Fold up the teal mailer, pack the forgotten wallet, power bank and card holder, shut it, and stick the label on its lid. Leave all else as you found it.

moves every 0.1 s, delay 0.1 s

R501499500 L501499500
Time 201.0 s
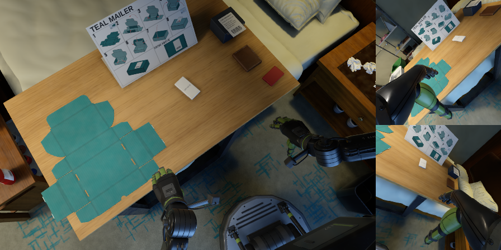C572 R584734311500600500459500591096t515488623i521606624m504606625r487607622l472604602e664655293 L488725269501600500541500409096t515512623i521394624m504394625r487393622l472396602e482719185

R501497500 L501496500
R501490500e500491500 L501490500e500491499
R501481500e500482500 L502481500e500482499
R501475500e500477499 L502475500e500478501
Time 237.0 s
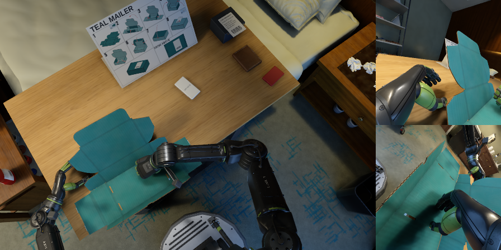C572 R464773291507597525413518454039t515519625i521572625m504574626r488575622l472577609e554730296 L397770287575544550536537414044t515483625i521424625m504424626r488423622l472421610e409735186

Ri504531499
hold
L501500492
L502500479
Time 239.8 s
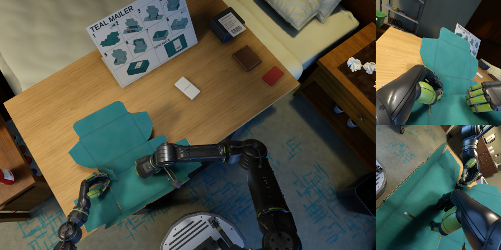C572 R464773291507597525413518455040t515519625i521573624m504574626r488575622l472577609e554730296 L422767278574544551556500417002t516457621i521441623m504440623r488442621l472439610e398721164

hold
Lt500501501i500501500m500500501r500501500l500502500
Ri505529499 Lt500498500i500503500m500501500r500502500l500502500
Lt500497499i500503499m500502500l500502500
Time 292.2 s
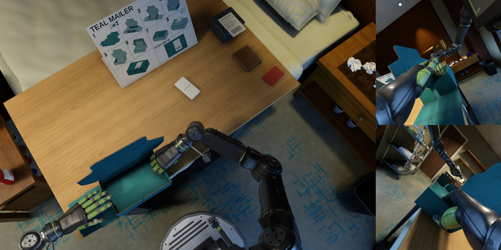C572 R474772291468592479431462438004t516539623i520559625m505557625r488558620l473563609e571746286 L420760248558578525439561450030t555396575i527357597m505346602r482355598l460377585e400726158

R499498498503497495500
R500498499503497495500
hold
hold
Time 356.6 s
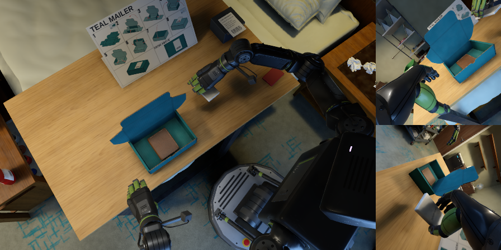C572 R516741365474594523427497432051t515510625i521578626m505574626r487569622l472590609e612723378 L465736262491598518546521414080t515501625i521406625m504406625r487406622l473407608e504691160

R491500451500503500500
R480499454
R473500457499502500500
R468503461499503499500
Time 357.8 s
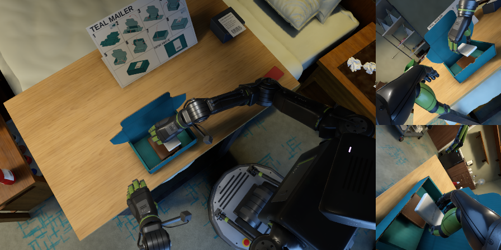C572 R476750320478594526420498441051t514510624i521578626m505574626r487569622l472590609e571727355 L465736262491598518546521414080t515501625i521406625m504406625r487406622l473407608e503691160

hold
hold
R502499501
hold
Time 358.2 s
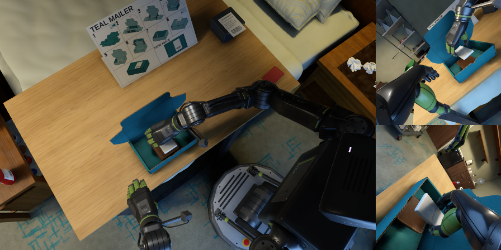C572 R474751319478594526419497441051t514510624i521578626m505574626r487569622l472590609e569727352 L465736263490598518546521414080t515501625i521406625m504406625r487406622l473407608e503691160

R500502500
R499515500t499522497
R499529500e503511496
R500536500e505514496
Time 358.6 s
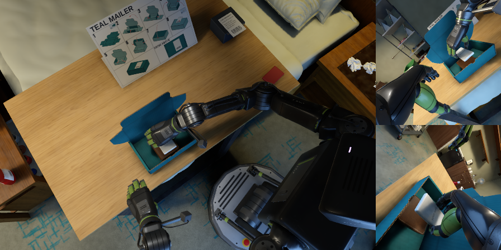C572 R474756319478594526419497441051t513510624i521578626m505574626r487569622l472590609e569728351 L465736262491598518546521414080t515501625i521406625m504406625r487406622l473407608e503691160

R501536500e506515495
R501527500
R501517500t500516498i500492499m500490497
R502508500t500506500i500498500m500497500
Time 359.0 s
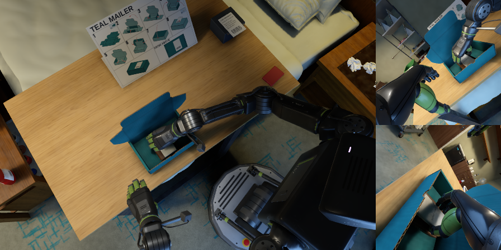C572 R473768318477594526419496441051t513510624i521578626m504574626r487569622l472590609e571734350 L465736262491598518546521414080t515501625i521406625m504406625r487406622l473407608e503691160

Rt500499500i500502500m500502501r500501500l500501500
Rt500498500i500504500m501504501r500504500l500503499
Rt500496500i500506500m501507501r500506500l500505498
Rt501492500i500511500m501516501r500520500l500508497
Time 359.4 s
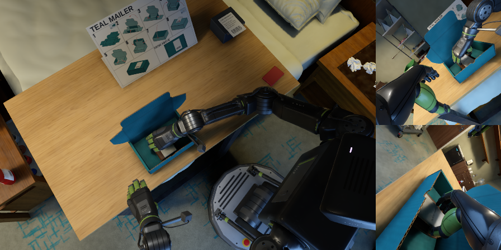C572 R473769318476594526419495441056t513507624i521580626m504574625r487572622l472591609e572734350 L465736262491598518546521414080t515501625i521406625m504406625r487406622l473407608e503692160

Rt502493500i500509500m500518499l500504498
R502503501501500499500i501509500m500510499l501500500
R502499501i501511499m499506499r500508499l500499500
R502481502t501500500i501511499
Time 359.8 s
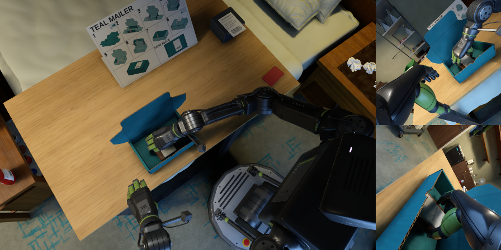C572 R473770318476594526419496441076t514500624i520588626m505592625r487590622l472596607e572735350 L465736262491598518546521414080t515501625i521406625m504406625r487406622l473407608e503692160

R505460503500501499500i501507499m500501500r500503500
R514451509499504500500t500501500i500499500
R525457515498508500500
R535471522497512500500i500497501
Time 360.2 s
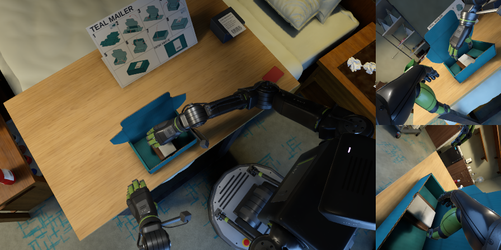C572 R477755321478594526417496444080t515500624i521596625m504594625r487594622l473592608e572730353 L465736262491598518546521414080t515501625i521406625m504406625r487406622l473407608e503692160

R541485527496514499500
R544496529496515499500
R545500529496515499500i500499500
R546501529496515499500
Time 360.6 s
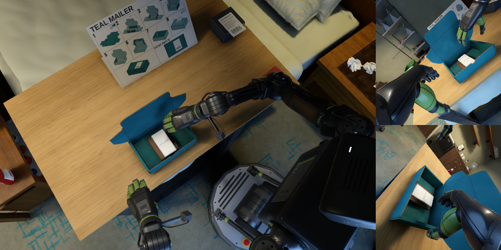C572 R495749332483595525407493463079t515500624i521594626m504593625r487594622l473592608e584731363 L465736262491598518546521414080t515501625i521406625m504406625r487406622l473407608e503691160

R545502529496515500500
R546502530496515500500
R546502530496515499500e545500515
R545502530496515499500
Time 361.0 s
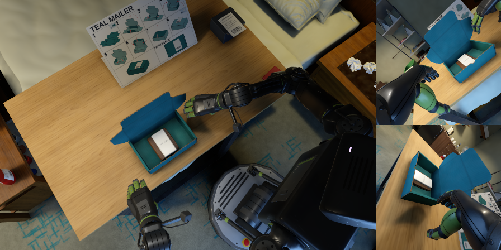C572 R514750345488597522402491484078t515500624i521593626m504593625r487594622l473592608e602735370 L465736262491598518546521414080t515501625i521406625m504406625r487406622l473407608e503691160

R545503529496515499500
R546502529496515499500
R546502530496515499500
R546502530496515500500
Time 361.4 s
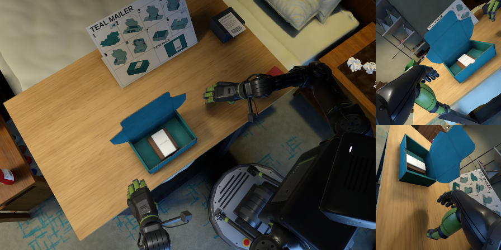C572 R533751357493598518401492507078t515500624i521593626m504593625r487594622l473592608e623733375 L465736262491598518546521414080t515501625i521406625m504406625r487406622l473407608e503691160

R545502529496515500500
R545501529496515499500
R545501530496514499500
R545501530496514500500
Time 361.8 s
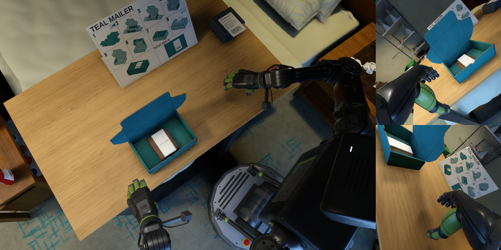C572 R553752369497599513405493529078t515500624i521593626m504593625r487594622l473592608e646726375 L465736262491598518546521414080t515501625i521406625m504406625r487406622l473407608e503691160

R545502529496515500500
R545502529496515500500
R545501529496515500500
R544501529496515500500e523422482
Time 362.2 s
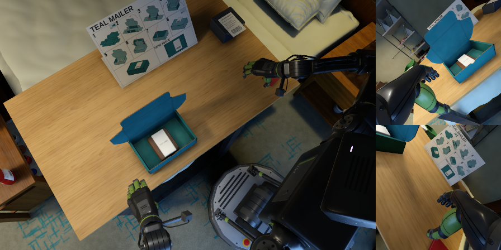C572 R572753382499600508413495550078t515500624i521593626m504593625r487594622l473592608e668704371 L465736262491598518546521414080t515501625i521406625m504406625r487406622l473407608e503691160

R544501530496515500500e515436479
R545501530496515500500
R543501528497514499500
R526500517498508499500
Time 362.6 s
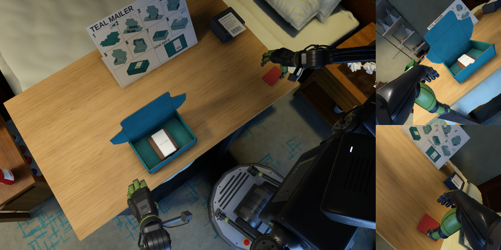C572 R591754394500600501427499568078t515500624i521593626m504593625r487594622l473592608e676675362 L465736262491598518546521414080t515501625i521406625m504406625r487406622l473407608e503692160

R509500507
hold
R499500500500500500500
hold
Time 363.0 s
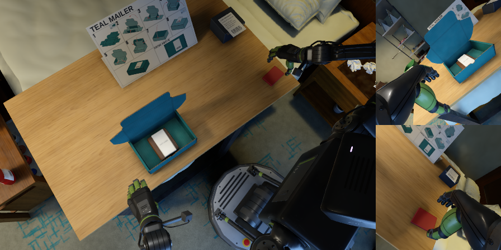C572 R596754397500600500430500571078t515500624i521593626m504593625r487594622l473592608e677670359 L465736262490598518546521414080t515501625i521406625m504406625r487406622l473407608e503692160

R500502500
R500517502500499500500
R499534504500498500500
R499542503500497500500
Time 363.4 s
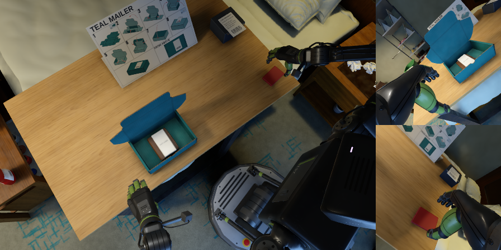C572 R596759397500600500429500571078t515500624i521593626m504593625r487594622l473592608e677672361 L465736262490598519546521414080t515501625i521406625m504406625r487406622l473407608e503692160

R500540502500497500500
R500531501
R500521500
R500509499
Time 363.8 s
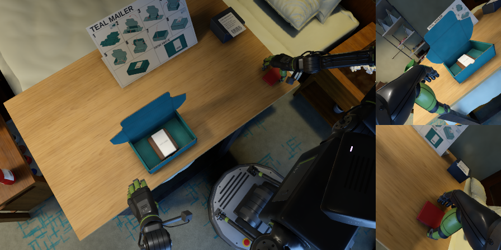C572 R596775398500600500427500568078t515500624i521593626m504593625r487594622l473592608e675684365 L465736263490598518546521414080t515501625i521406625m504406625r487406622l473407608e503692160

hold
Rt500506500i500496500m500495501r500495500l500494501
Rl500494501
Ri500496500r500495500
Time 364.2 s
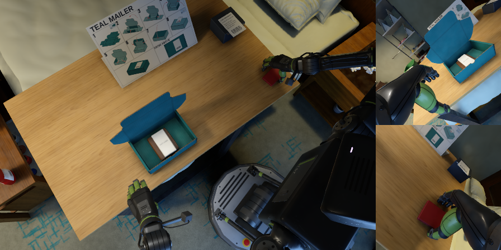C572 R595775398499600501427499568076t515501624i521591626m504593625r487591622l473587610e675685366 L465736262490598518546521414080t515501625i521406625m504406625r487406622l473407608e503692160

Rt500506500i500496500r500495500l499501499
R501504499t500506500i500495500m500495500r500495500l499503498
Rt500506500m500499500r500495500l499506498
Rt501506500i500495500r500495500l499508498
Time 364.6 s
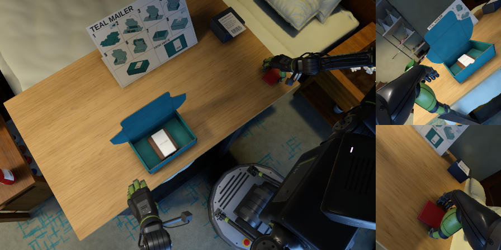C572 R595775398499600501427499568070t514504624i521586625m504591625r487585622l474583611e675685366 L465736262490598518546521414080t515501625i521406625m504406625r487406622l473407608e503692160

Rt501507500r500495500
Rr500495500
Rt501507500i500495500r500495500
Rt500507501r500495500
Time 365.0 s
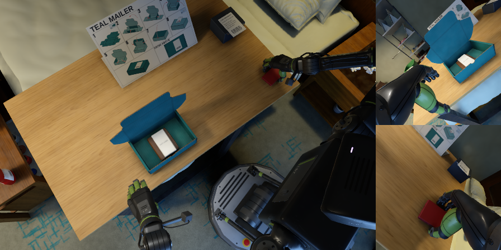C572 R595775398499600501427499568067t515507624i521585625m504591625r487579622l472590609e675685366 L465736262490598518546521414080t515501625i521406625m504406625r487406622l473407608e503692160

Rt500502501i500495500r500495500
Ri500495500r500500499
R501504500500500499500t501500500i500495500r500501500
Ri500495500
